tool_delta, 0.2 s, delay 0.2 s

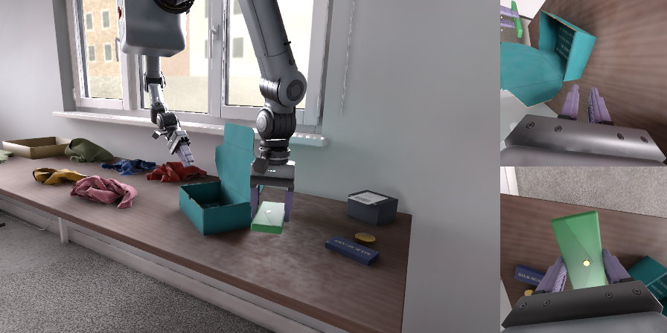R 58 261 643, 0 100 0, -98 0 20, 65. L -232 255 1129, 51 69 -51, -47 72 51, 22. Base. Camera 387, 1 23 97, 100 -4 0

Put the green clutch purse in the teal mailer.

R458581493499500475498 L500500500 B500500500
